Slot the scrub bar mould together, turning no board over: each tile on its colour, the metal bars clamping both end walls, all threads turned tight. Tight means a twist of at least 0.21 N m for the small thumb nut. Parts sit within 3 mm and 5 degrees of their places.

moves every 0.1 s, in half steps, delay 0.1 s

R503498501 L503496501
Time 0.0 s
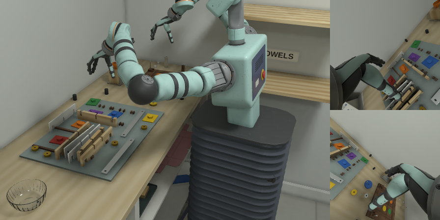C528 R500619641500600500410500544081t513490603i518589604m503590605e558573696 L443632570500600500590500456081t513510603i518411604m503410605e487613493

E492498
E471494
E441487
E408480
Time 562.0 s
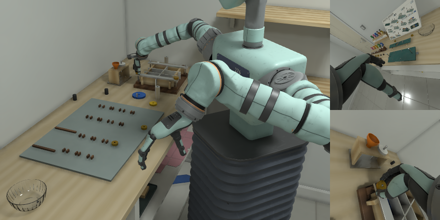C528 R467683701500600501471499596022t512521605i520555605m505556605e541611660 L502615411500600500591500542081t513510603i518411604m503410605e593591399

R503496500
Ri499491498m500489496
Rt503520494
Rt504521493i498491497
Ri498490497
Rt504522493
Rt504523492m499489495
Rm499488495
Rt504525491i498489496
Rt505527489i498487495m500487494
R501496498499508502500t505528489m500486494
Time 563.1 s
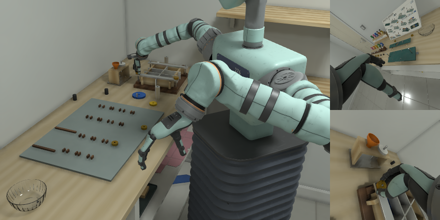C528 R467683701500600501471499596019t512523604i520554605m505554605e541611660 L502615411500600500591500542081t513510603i518411604m503410605e593591399

R501496498499522502500
R501496498500532500500
R501496498501536498500
R503494500500536500500
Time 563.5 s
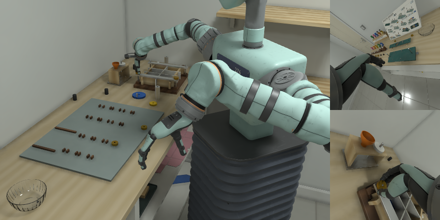C528 R467683701500600500492500600019t510523604i520553605m506555605e536611659 L502615411500600500591500542081t513510603i518411604m503410605e593591399

R503496500500534500500
R506496499500532500500
R507494498500530500500t507527489i498490497m499484493
R507496498500522500500
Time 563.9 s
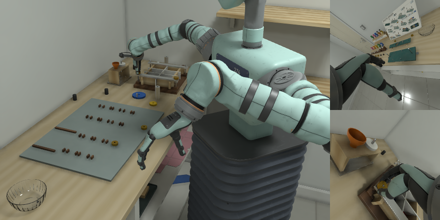C528 R466683701500600500516500599018t509524604i520552604m506556606e531612658 L502615411500600500591500542081t513510603i518411604m503410605e593591399

hold
Rt510526489m498482492
hold
hold
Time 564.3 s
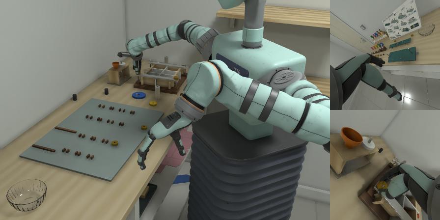C528 R466683701500600500520500598018t510524604i520552605m507557606e530612658 L502615411500600500591500542081t513510603i518411604m503410605e593591399

R508496499498502499500
R508496499498504499500
R510496500500506500500
R510496500500506500500
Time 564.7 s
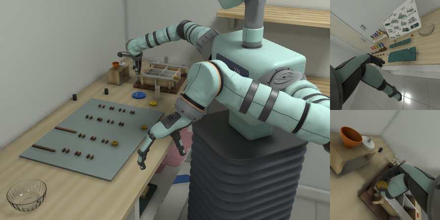C528 R467683701500600500522500598018t511524604i520552605m507556606e529612657 L502615411500600500591500542081t513510603i518411604m503410605e593591399

R510496500500508500500t509526489
R510496500500510500500
R508496499500508500500
R508496499500508500500
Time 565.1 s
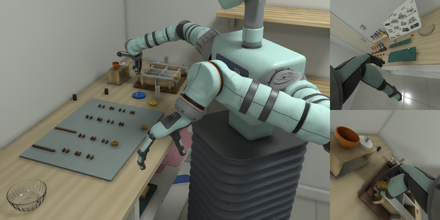C528 R467683701500600500527500596018t512524604i520552605m507556606e528613657 L502615411500600500591500542081t513510603i518411604m503410605e593590399

R508496499500510500500
R508496499500510500500
R508496499498508499500
R511496499498508499500
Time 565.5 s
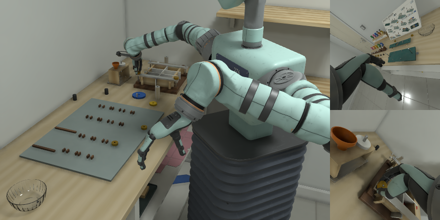C528 R467683701500600500532500595018t512524604i520552605m507556606e527613657 L502615411500600500591500542081t513510603i518411604m503410605e593590399

R510496498500506500500
hold
hold
Rt509526489m497481491
hold
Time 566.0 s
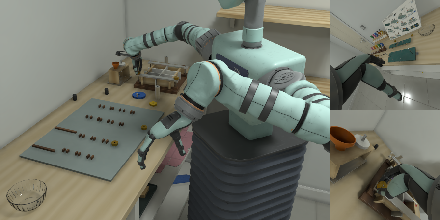C528 R467683701500600500534500594018t512524604i520552605m507556606e526613657 L502615411500600500591500542081t513510603i518411604m503410605e593590399

hold
R504494498500500500500
hold
hold
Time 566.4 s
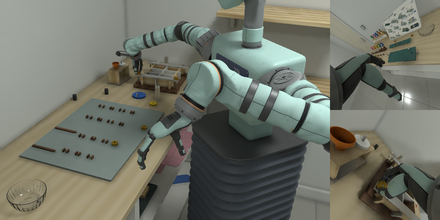C528 R466683701500600500534500594017t514524604i520552605m505556605e526613657 L502615411500600500591500542081t513510603i518411604m503410605e593590399

Ri498491497m499482492
R504494498500500500500
hold
hold
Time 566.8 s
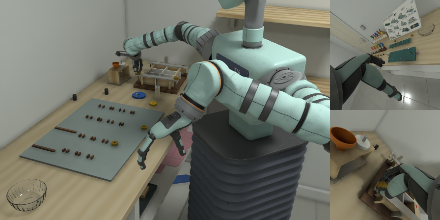C528 R466683701500600500533500594017t514524604i520552605m504556605e526613656 L502615411500600500591500542081t513510603i518411604m503410605e593591399

hold
R507496498500494500500t504519494i499494498m500487495
R510496498500482500500t501506499i500498500m500496499
R510496498500472500500t500499500i500501500m500501500
R508496496500460500500t500499500i500501500m500502500
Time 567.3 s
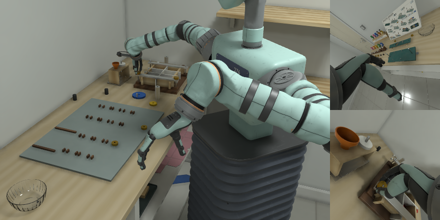C528 R467683701500600500524500597019t515523604i520553605m504556606e528613657 L502615411500600500591500542081t513510603i518411604m503410605e593591399

R507498498498434499500t499498500i499501500m500502500
R506496499500416500500t499498500i499501500m500502500
R504494498502440501500t499495500i499504500m500504500
R503496500t498496500i500504500m501502500
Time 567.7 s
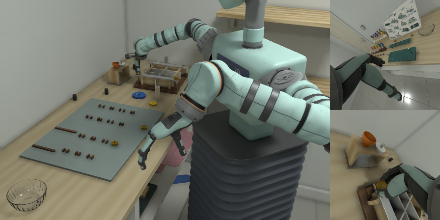C528 R468683701500600500476500597025t515520604i520557606m504559606e539611659 L503615411500600500591500542081t513510603i518411604m503410605e593591399

Rt498497500i500504499
R500496500500498500500t498499500i500502500
R501496498t499500500
hold
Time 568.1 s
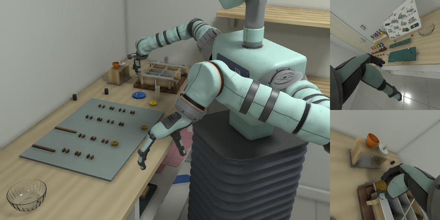C528 R467683701500600500471500596031t513517604i520561605m505561606e541611660 L502615411500600500591500542081t513510603i518411604m503410605e592591399

Rt500503500i500497500m500496499
Rt500505500i500494500m500494500
R502496501t500505500m500494500
Rt500505500i500494500m500495500
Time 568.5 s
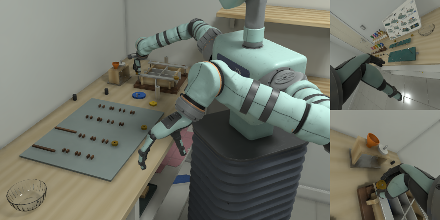C528 R467683701500600500471500596024t513520604i520558606m505557606e541611660 L502615411500600500591500542081t513510603i518411604m503410605e592591399

Rt500501500i500499500m500499500
Rt501511497i499495498m500495497
Rt502522492i499490496m500490495
Rt503528489i498486495m500487494
hold
Ri498486496m499487495
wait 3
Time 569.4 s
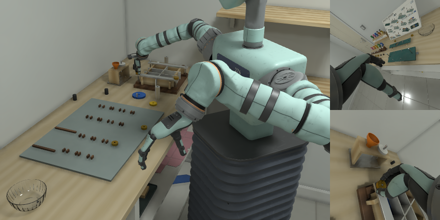C528 R467683701500600500471500596019t512523604i520555605m504554605e541611660 L502615411500600500591500542081t513510603i518411604m503410605e593591399

hold
R501496498500514500500
R501496498500530500500
R498496499500536500500
R500496500500536500500
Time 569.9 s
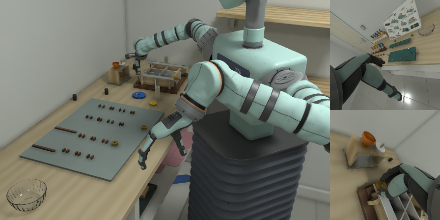C528 R467683701500600500489500599018t509523604i520554605m504554605e537611659 L502615411500600500591500542081t513510603i518411604m503410605e593591399

R501496498500536500500
R501496498500534500500t509527489
R501496498500530500500
R504494498500526500500t513526490m500486494
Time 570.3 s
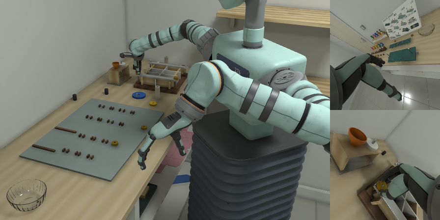C528 R467683701500600500514500599017t505524603i521553605m504555605e531612658 L502615411500600500591500542081t513510603i518411604m503410605e593591399

R504494498500516500500
hold
Rt516526489m500485493
hold
hold
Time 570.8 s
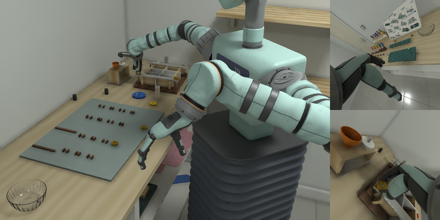C528 R467683701500600501520499598017t506524603i521553605m506555605e530612658 L502615411500600500591500542081t513510603i518411604m503410605e593591399

R501496498500504500500t517527489i497488495m498485493
R501496498499506502500
R503496500499510502500
R503496500500512500500t518527488i497487495
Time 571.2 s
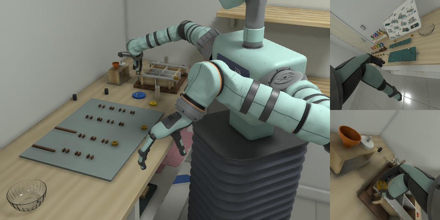C528 R467683701500600500522500598017t506524603i521553605m505555605e529613657 L502615411500600500591500542081t513510603i518411604m503410605e593591399

R501494498500514500500
R501494498500518500500
R501496498500518500500t518528488
R501494498500518500500
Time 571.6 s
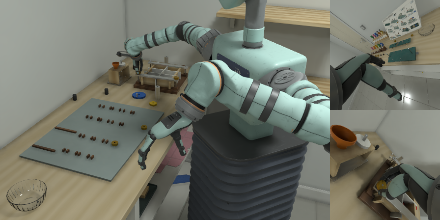C528 R467683701500600500533500594018t507524604i521553605m505555605e527614657 L502615411500600500591500542081t513510603i518411604m503410605e593591399

R501494498500518500500
R501496498500518500500
R501496498500518500500
R501494498500516500500
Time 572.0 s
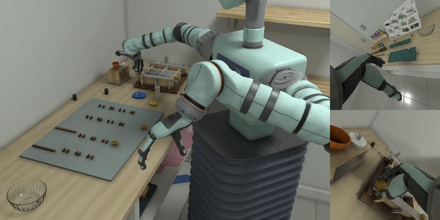C528 R467683701500600500544500590018t507524604i521553605m505555605e524615655 L502615411500600500591500542081t513510603i518411604m503410605e593591399

R501494498500512500500
Rt518528488i496485495
hold
hold
hold
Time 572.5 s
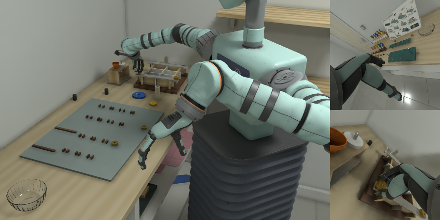C528 R467683701500600500548499588018t508524604i520554605m505555605e523616655 L502615411500600500591500542081t513510603i518411604m503410605e593591399

R501496498500492500500t510515496i498492497m499492497
R501496498500480500500t500501500i501500500m500499500
R501496498499470502500t500499500i500501500m500501500
R503496497499464502500t500498500i500501500m500502500
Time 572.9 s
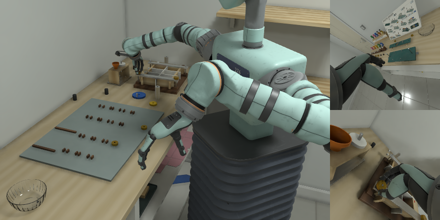C528 R467683701500600500534500594021t507522604i521555606m505556606e526614656 L502615411500600500591500542081t513510603i518411604m503410605e592591399

R503496497500450500500t501498500i500502500m500502500
R503496500500436500500t501497500i500502500m500502500
R503496500500430500500t502495500i500504499m500505499
R503496500500434500500t503497500i499504499m501505499
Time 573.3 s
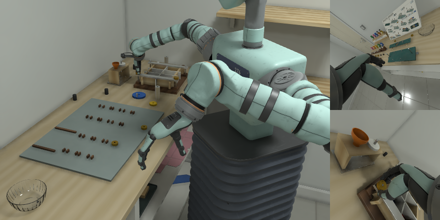C528 R467683701501600500489500599027t508519604i521559605m505560605e537611659 L502615411500600500591500542081t513510603i518411604m503410605e593591399

R503496500499460502500t504498501i499502500m501502500
R503496500499486502500m500499500
hold
hold
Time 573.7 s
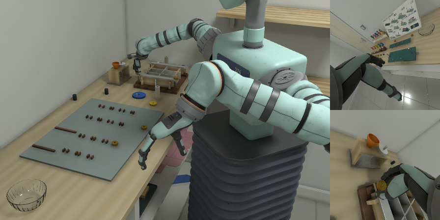C528 R467683701500600500471500596031t512517605i520561605m505561605e541611660 L503615411500600500591500542081t513510603i518411604m503410605e593591399

R503496500t501504500i500497500m500498500
R504496501t501506500i500495500m500495500
Rt501506500i500495500
Rt500506500i500495500m500495500
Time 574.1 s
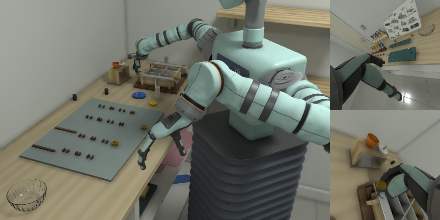C528 R467683701500600500471500596023t513521605i520557606m505557605e541611660 L502615411500600500591500542081t513510603i518411604m503410605e593591399

Rt500500499i500499500m500495500
Rt500507498i500497499m500498499
Rt502518494i499492497m500493497
Rt503528490i498487496m500489495
Rt503529489i498487496m499488495
R503496500i498487496
R503496500500502500500m499487495
R503496500500514500500
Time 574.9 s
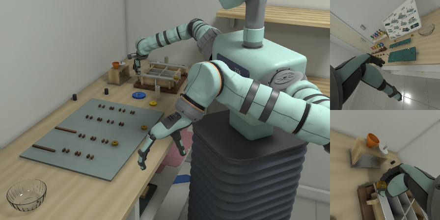C528 R467683701500600500472500596019t513524604i520555605m504556605e541611660 L502615410500600500591500542081t513510603i518411604m503410605e593591399

R503496500500528500500t503527489
R504496501500534500500
R504496501500536500500
R503496500500536500500
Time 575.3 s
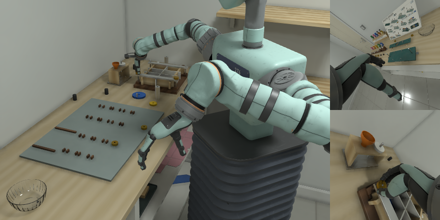C528 R467683701500600500492500600019t510524604i521554605m504556605e536611659 L502615410500600500591500542081t513510603i518411604m503410605e593591399

R504496501500534500500
R504496501501530498500t509526489m500486493
R504496501501526498500
R506496499500516500500t512526489i497488496m500486494
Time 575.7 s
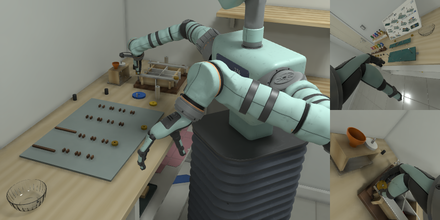C528 R467683701500600500516500599017t506525604i521554605m505556605e530612658 L502615411500600500591500542081t513510603i518411604m503410605e593591399

hold
Rt513527489i497487495m500488495
hold
R502496501500502500500
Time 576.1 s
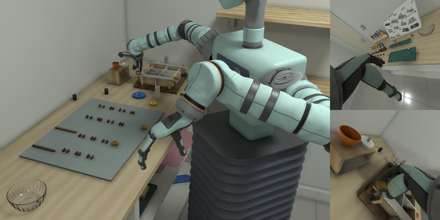C528 R467683701500600500520500598017t508524604i521554605m505554604e530612658 L502615411500600500591500542081t513510603i518411604m503410605e593591399

hold
R502496501500504500500t513527488i497486495
R500496500500506500500
R500496500500508500500t514527488
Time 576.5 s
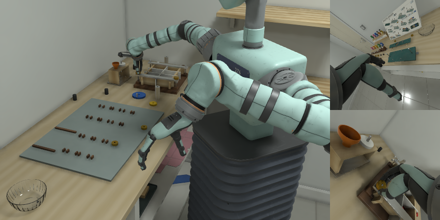C528 R467683701501600500522500597017t508524604i520554605m505554604e529613657 L502615410500600500591500542081t513510603i518411604m503410605e593591399

R500496500500510500500
R500496500500510500500
R500494500499512502500t515528488
R500496500500512503500
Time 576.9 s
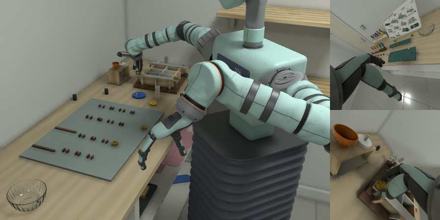C528 R467683701501600500528500596017t508525604i520554605m505555604e528613657 L503615410500600500591500542081t513510603i518411604m503410605e593591399

R500496500502512501500
R500496500500512500500t517528488
R500496500500512500500
R500496500500512500500
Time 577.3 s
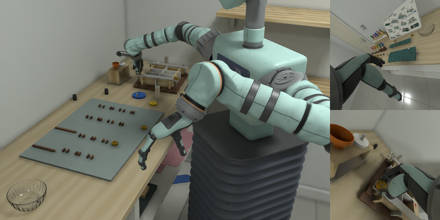C528 R468683701500600500536500593017t508524604i520554605m506554604e526614656 L503615410500600500591500542081t513510603i518411604m503410605e593591399

hold
hold
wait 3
R500496500500490500500t510515496i499492498m499494498
R500496500500476500500t500499500i500499500m500499500
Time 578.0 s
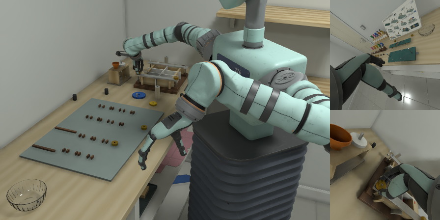C528 R468683701500600500537500593017t508524604i520554605m505554604e526614656 L503615410500600500591500542081t513510603i518411604m503410605e593591399

R501496498499470502500i500501500m500501500
R501496498499468502500t500499500i500502500m500502500
R503494500500470500500t501499500i500502500m500502500
R503492500500476500500t501498500i500502500m500503500
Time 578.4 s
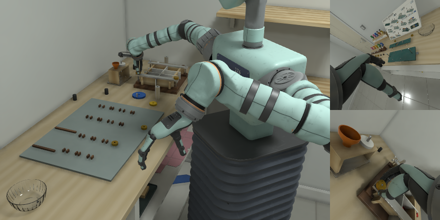C528 R467683701500600500518500598021t507522604i520556605m505556605e530612658 L502615411500600500591500542081t513510603i518411604m503410605e592591399

R503488497500486500500t502491500i500508500m500509500
R503484500t504491500i500507500m500507500
R503488500t504494500
hold
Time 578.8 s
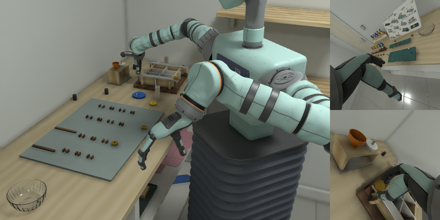C528 R467681701500600500506500600037t510514604i520564605m505564605e534610659 L502615410500600500591500542081t513510603i518411604m503410605e593591399

hold
R504484498500498500500i500501500m500501500
R507472498500492500500
R515470494499482502500
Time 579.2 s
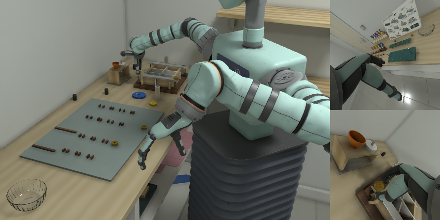C528 R468679701501600500504500600039t512513604i520565605m505565605e535608659 L502615411500600500591500542081t513510603i518411604m503410605e592591399

R522474492499474502500e552508509
R528480491500468500500e567532506 Le502494501
R529486493500466500500e571544501
R529490493500464500500e569554494
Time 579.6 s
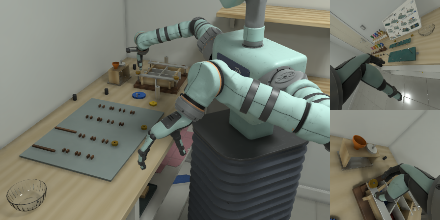C528 R471675699500600500487500599039t512513604i520565605m505565605e545610660 L502615410500600500591500542081t513510603i518411604m503410605e593590399

R528492491500464500500e566554489
R529496490500464500500e559556484
R529496490500464500500e552554480
R529496490500462500500e546542481
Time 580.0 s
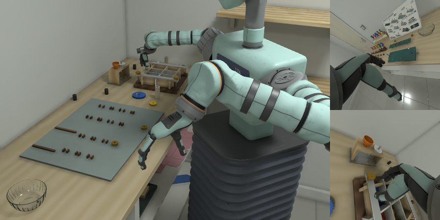C528 R478674697500600500457500590039t512513604i520565605m505565605e562625657 L502615411500600500591500542081t513510603i518411604m503410605e593590399

R529498490500462500500e544524484
R528498491500464500500e538528482
R528496491500464500500e535522482
R528498491499464502500e535510485
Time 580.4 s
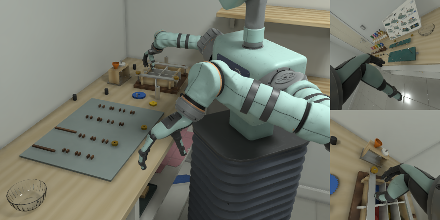C528 R484674695500600500433500574039t512513604i520565605m505565605e571631653 L503615411500600500591500542081t513510603i518411604m503410605e593590399

R528498491499464502500e528516484
R529498490500462500500e522524482
R529498490500462500500e523514485
R528498491500464500500e520502491
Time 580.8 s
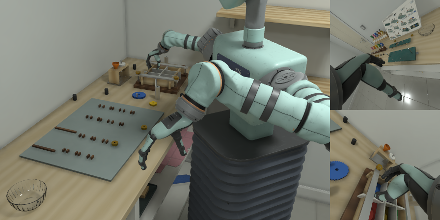C528 R490674693499600500415499552039t512513604i520565605m505565605e577634649 L503615411500600500591500542081t513510603i518411604m503410605e593590399

R528496491500464500500e517496495
R528496491500464500500e515498494
R526498490500462500500e509502495
R526498490500462500500
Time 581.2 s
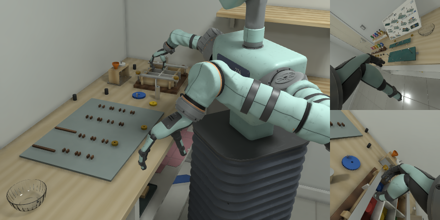C528 R496674691499600500404499527039t512513604i520565605m505565605e581634648 L503615410500600500591500542081t513510603i518411604m503410605e593590399

R528498491498464499500
R528498491500464497500
R528496491501464498500
R528496491500464500500
